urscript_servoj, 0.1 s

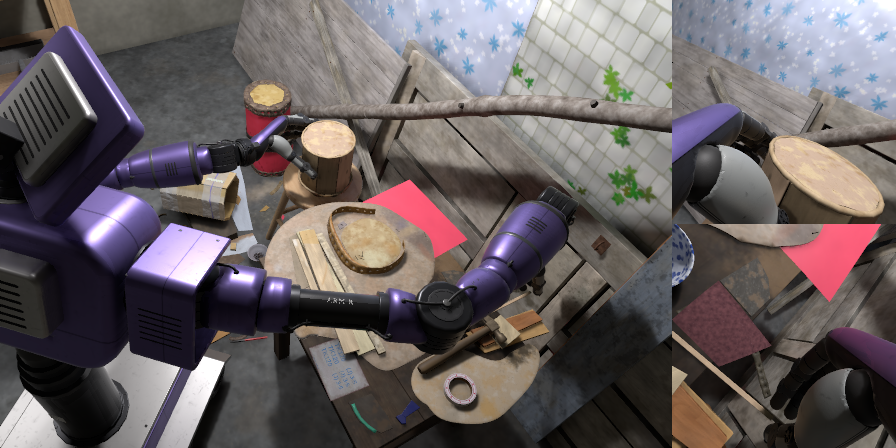R joints 91 82 -72 57 88 -78 -76, 611 -1136 603, -24 -53 -81, 61 56 -55, 22, tips 26 58 218, 37 106 219, 7 106 219, -22 107 213, -48 111 191. L joints 69 -7 -67 66 -11 -32 119, 950 -380 594, 25 -86 -45, -96 -17 -21, 168, tips 27 19 216, 37 -184 218, 7 -183 219, -22 -184 212, -48 -176 183. Torso joints 133. Camera -388 -710 1925, 61 10 -78, 26 -96 8
servoj([1.5893, 1.4336, -1.2596, 0.9868, 1.5319, -1.3572, -1.3304]) # right
rq_move(222) # right
set_thumb([0.026, 0.058, 0.218]) # right
set_index([0.037, 0.106, 0.219]) # right
set_middle([0.007, 0.106, 0.219]) # right
set_ring([-0.022, 0.107, 0.213]) # right
set_little([-0.048, 0.111, 0.191]) # right
servoj([1.2040, -0.1207, -1.1664, 1.1592, -0.1919, -0.5546, 2.0768]) # left
rq_move(0) # left
set_thumb([0.027, 0.019, 0.216]) # left
set_index([0.037, -0.184, 0.218]) # left
set_middle([0.007, -0.183, 0.219]) # left
set_ring([-0.022, -0.184, 0.212]) # left
set_little([-0.048, -0.176, 0.183]) # left
set_torso([0.133])

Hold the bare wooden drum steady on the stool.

servoj([1.5895, 1.4336, -1.2586, 0.9860, 1.5352, -1.3569, -1.3319]) # right
set_thumb([0.026, 0.057, 0.218]) # right
set_index([0.037, 0.106, 0.220]) # right
set_middle([0.007, 0.106, 0.220]) # right
set_little([-0.048, 0.110, 0.191]) # right
servoj([1.2062, -0.1200, -1.1706, 1.1618, -0.1851, -0.5609, 2.0715]) # left
set_thumb([0.027, 0.011, 0.218]) # left
set_index([0.037, -0.177, 0.220]) # left
set_middle([0.007, -0.178, 0.219]) # left
set_ring([-0.022, -0.179, 0.212]) # left
set_little([-0.049, -0.171, 0.186]) # left
